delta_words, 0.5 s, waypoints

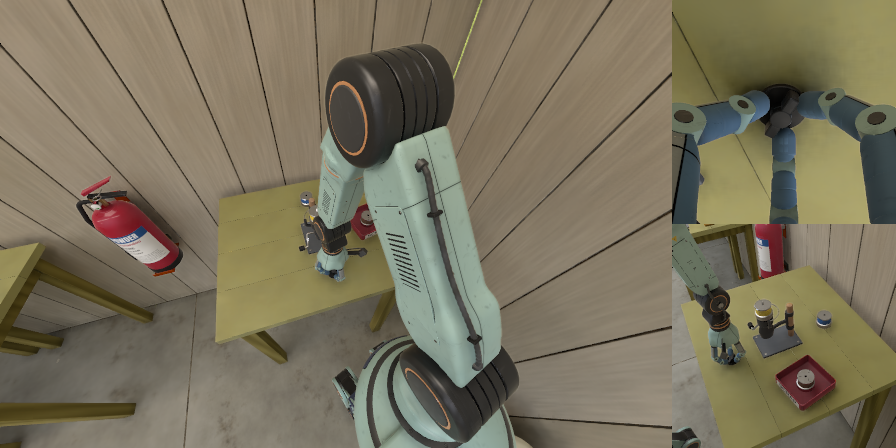R -9 687 347, 0 100 0, -46 0 -89, 23, tips 0 -20 146, 16 10 146, -17 10 146. Base. Camera 704, 0 78 63, 100 0 0

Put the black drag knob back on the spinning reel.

R up 26 ccw 1 close 3t500529483i466480473m534480473 B500500500
